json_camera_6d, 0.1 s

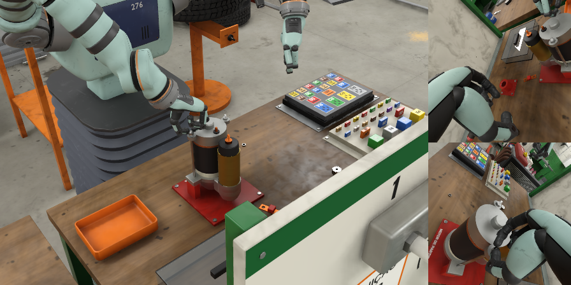R -46 -19 1051, 4 80 60, 96 -19 19, 1, tips 14 28 90, 18 45 92, 6 37 54. L 168 -167 1119, 3 80 60, 3 -60 80, 15, tips 14 -20 91, 14 -59 92, 6 -37 62. Base. Camera 795, -3 -80 -60
{"right": {"position": [-0.046, -0.019, 1.051], "rotation": [-0.269, -0.572, 0.775, 0.962, -0.194, 0.191], "gripper": 0.001, "thumb": [0.014, 0.028, 0.090], "index": [0.018, 0.045, 0.092], "middle": [0.006, 0.037, 0.054]}, "left": {"position": [0.168, -0.167, 1.119], "rotation": [-0.999, 0.011, 0.044, 0.028, -0.601, 0.799], "gripper": 0.015, "thumb": [0.014, -0.020, 0.091], "index": [0.014, -0.059, 0.092], "middle": [0.006, -0.037, 0.062]}, "base": [0.000, 0.000, 0.000]}

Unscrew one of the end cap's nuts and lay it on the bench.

{"right": {"position": [-0.046, -0.019, 1.051], "rotation": [-0.671, -0.429, 0.605, 0.741, -0.428, 0.517], "gripper": 0.001, "thumb": [0.016, 0.036, 0.086], "index": [0.017, 0.037, 0.087], "middle": [0.006, 0.038, 0.052]}, "left": {"position": [0.169, -0.167, 1.119], "rotation": [-0.999, 0.010, 0.043, 0.028, -0.601, 0.799], "gripper": 0.016, "thumb": [0.014, -0.020, 0.091], "index": [0.014, -0.059, 0.092], "middle": [0.006, -0.037, 0.062]}, "base": [0.000, 0.000, 0.000]}
